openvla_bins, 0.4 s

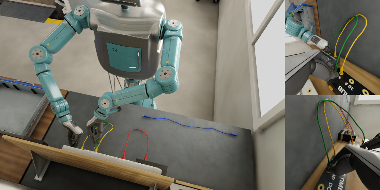R -374 270 1028, -23 97 11, 97 24 -8, 0, tips 17 38 125, 15 59 127, 7 45 63. L -223 222 932, 9 99 7, 88 -5 -48, 0, tips 15 -38 125, 15 -60 127, 7 -44 64. Base. Camera 1947, 0 -53 -85

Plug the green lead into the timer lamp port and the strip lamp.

130 125 131 129 128 127 0 127 114 133 125 144 133 128 128 128 128 128 128 128 128 128 0 128 128 128 128 128 128 128 128 128 128 128 128
